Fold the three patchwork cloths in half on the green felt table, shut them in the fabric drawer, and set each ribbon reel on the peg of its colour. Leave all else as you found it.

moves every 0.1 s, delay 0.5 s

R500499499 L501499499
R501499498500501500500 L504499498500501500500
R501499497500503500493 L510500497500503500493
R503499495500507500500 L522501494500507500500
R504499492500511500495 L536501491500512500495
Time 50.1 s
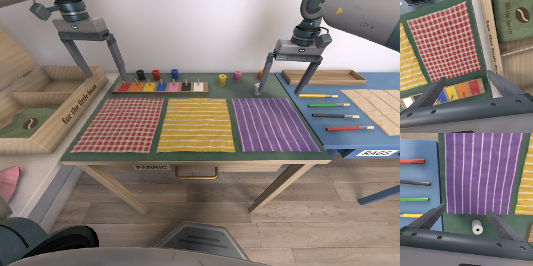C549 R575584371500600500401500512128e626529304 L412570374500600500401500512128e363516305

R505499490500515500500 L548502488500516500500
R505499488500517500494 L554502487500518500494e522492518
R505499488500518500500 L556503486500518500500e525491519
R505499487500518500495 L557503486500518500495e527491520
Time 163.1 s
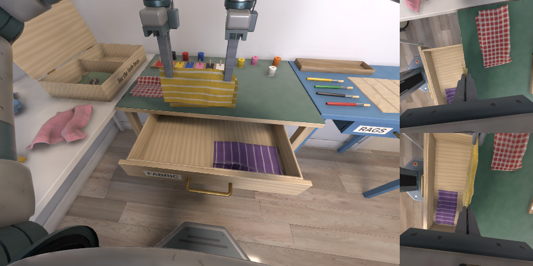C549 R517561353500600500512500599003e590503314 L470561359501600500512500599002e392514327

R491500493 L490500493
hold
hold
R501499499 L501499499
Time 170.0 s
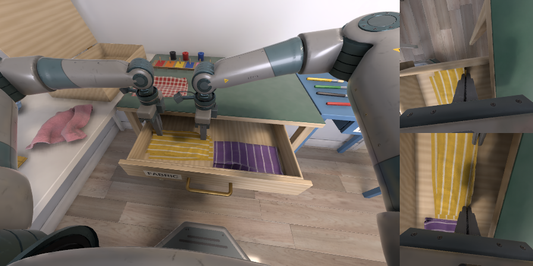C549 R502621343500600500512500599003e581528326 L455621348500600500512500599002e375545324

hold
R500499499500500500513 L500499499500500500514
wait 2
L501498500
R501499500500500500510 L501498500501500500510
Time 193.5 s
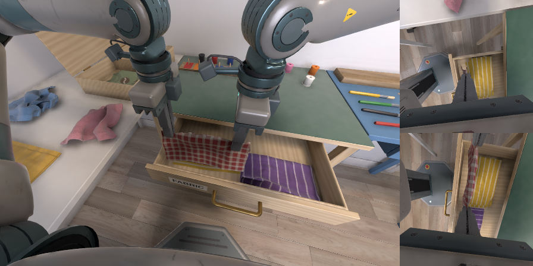C549 R522582302500600500524500597002e604497304 L477582313500600500524500597002e393515328

R504520512 L503520512
R504520515 L504519514
R504519515 L504519515e503513505
R504518516 L505518516
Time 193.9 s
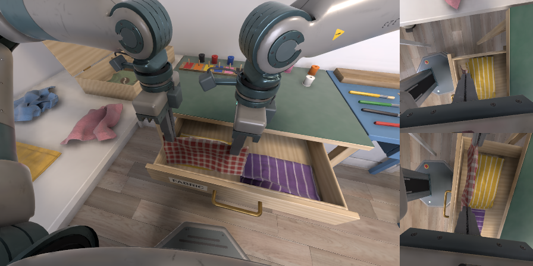C549 R522586303500600500524500597002e604499306 L477586314500600500524500597002e394518330

R505518516 L505518516
R505518517 L504518516
R505518517e502513505 L504518517
R504518516e501512505 L504518516
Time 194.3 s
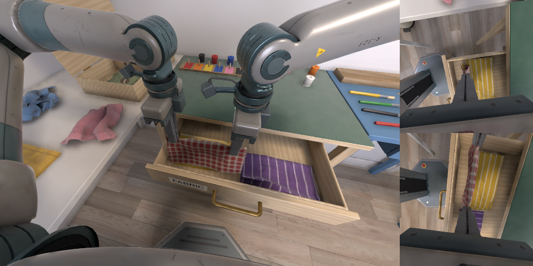C549 R523593307500600500524500597002e605505308 L478593318500600500524500597002e394523332

R504518516 L504518516
R504518516 L504518516
R505518517 L505518517
R505517517 L505517517
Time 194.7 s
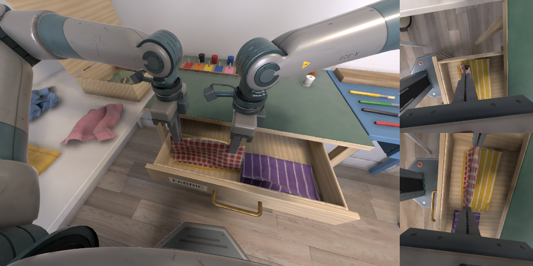C549 R524600314500600499524501597002e606510310 L480600325500600500524500597002e395527333

R505517517 L505517517
R504517517 L505517517
R504516517 L505516518
R504515517 L504516517
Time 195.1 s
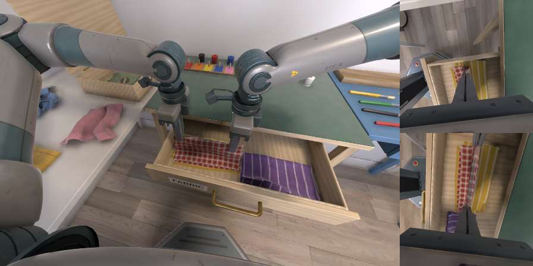C549 R526606319500600500524501597002e607515312 L481606331500600500524500597002e396532335

R505514516 L504514517
R504511513 L503511513
R503508509 L503507509
R501504505 L502503505
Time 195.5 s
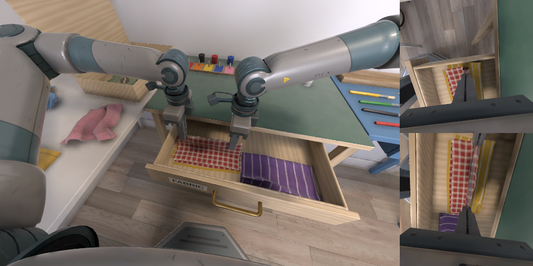C549 R527612325500600500524501597002e608520314 L482612336500600500524500597002e398536336

hold
hold
hold
R500499499500500500514 L500499499500500500514
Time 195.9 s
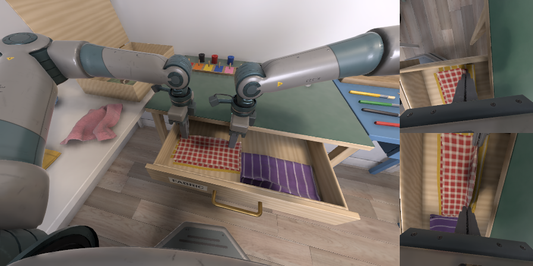C549 R529616330500600500524500597002e608524314 L484616341500600500524500597002e399540337

hold
hold
hold
hold
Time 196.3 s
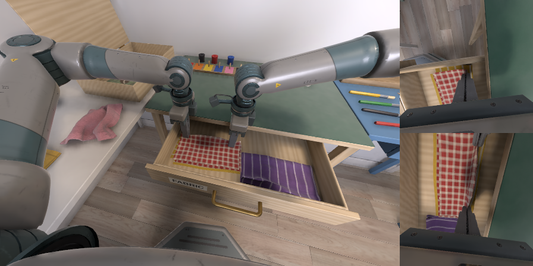C549 R529617331500600500524500597002e608524315 L484617342500600500524500597002e400540338

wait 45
R500498500500500500510 L500499499500500500510
L500498500
R501497501 L500497501
R501493501 L500493501
R501487501 L501488501
R500476500e500485495 L501477500e502485498
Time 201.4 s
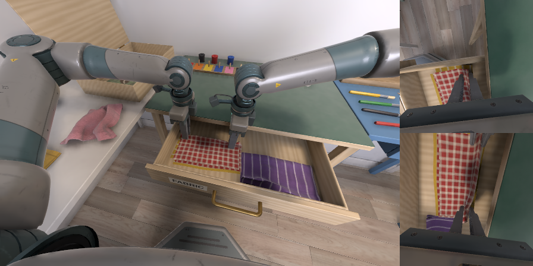C549 R529617331500600500524500597018e608524315 L484617342500600500524500597020e400540337

R500466500 L500468500
R500458500 L500460499
R501454499 L500457498
R505454499 L502457496
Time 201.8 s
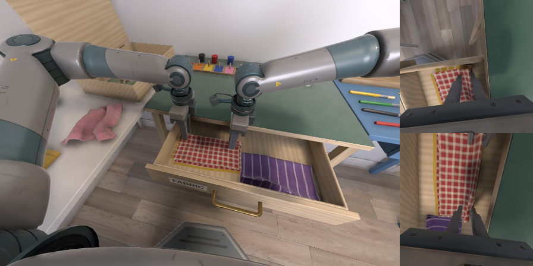C549 R529616332500600500524500597026e609523314 L484616343500600500524500597026e400539337

R510455500 L504458492
R516458501e512481483 L507461487
R520462502 L509465483
R519471502 L509473483
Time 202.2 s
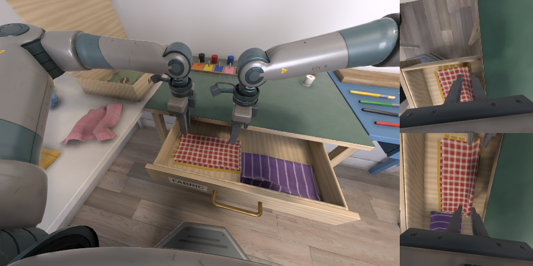C549 R529605332500600500524500597026e609516311 L484606343500600500524500597026e399532336

R514480502 L507482487e509486499
R508489501 L504490492
hold
hold
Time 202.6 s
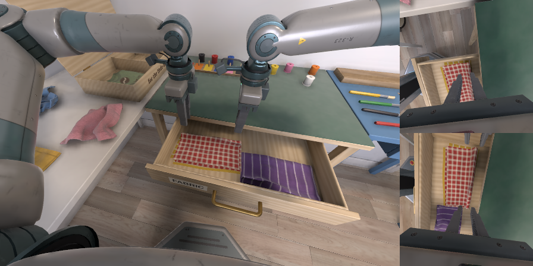C549 R532590332500600500524500597026e613509305 L486592340501600500524500597026e401524335

hold
hold
R504499500501502500500 L503500495
R509498501502503501503 L506500489500500500497
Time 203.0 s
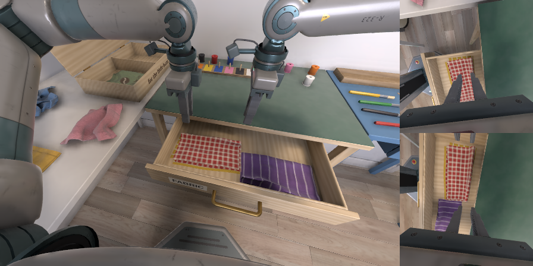C549 R537584333499600500524500597026e616507303 L488586337500600500524500597026e403520334

R518498503502505503500 L513501478499500501500
R526497504503507504505 L519501469
R532497505503509505500 L524501462498500501497
R535496506504510505500 L526501458498501500494
R536496507504511505500 L526502457e533491505
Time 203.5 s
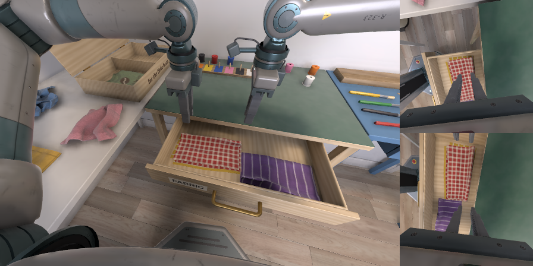C549 R538583333500600500525500597028e617507302 L489586335500600500524500597026e404520334

R536496507504511505505e532510471 L525502457498500500500
R536496507504511505500 L525502457498500500500
R536496507505510505503 L525502457497500500495
R535496507505510505500 L525502457
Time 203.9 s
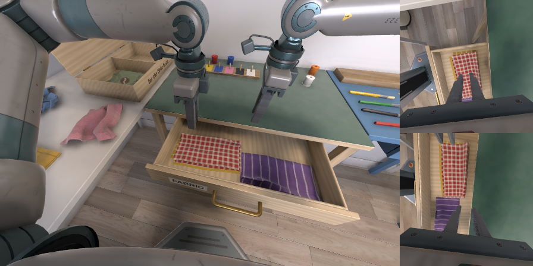C549 R546583335495600504533498595033e627510295 L494587326499600499524501597017e412518337

R535496507505510505500 L525503457498500500500
R535495507504511505500 L524504457498500500500
R535495506504511505505 L524505457498500501496
R535495507504510505500 L523507456497500500500
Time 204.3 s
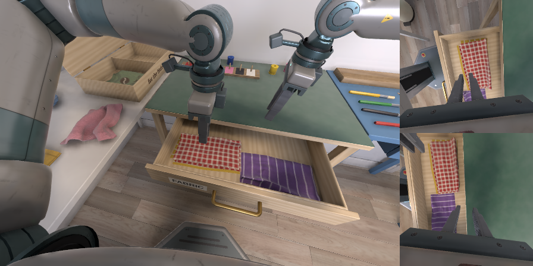C549 R558582338489599509545497589041e638514285 L503588312499600497524503597012e424514338

R535496507504510505503e519513471 L523509456e546496495
R536496507504510505500 L522510456498500500500
R535495507504511505503 L522510456498500500494
R535495507504511505500 L521511457498500500500
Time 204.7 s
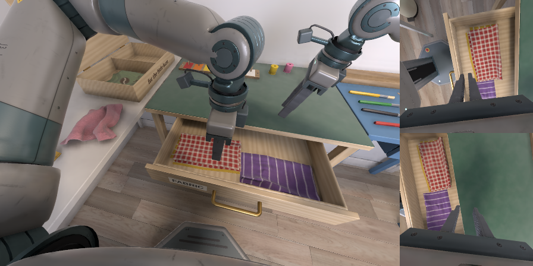C549 R570581340485598516555495583046e647520274 L512589298499600495524505597006e439511338

R536495507504511505500 L520515459497500500500
R536496507504510505500 L517523465
R536495507505510505505 L513532471
R536495508505510505500 L508540481
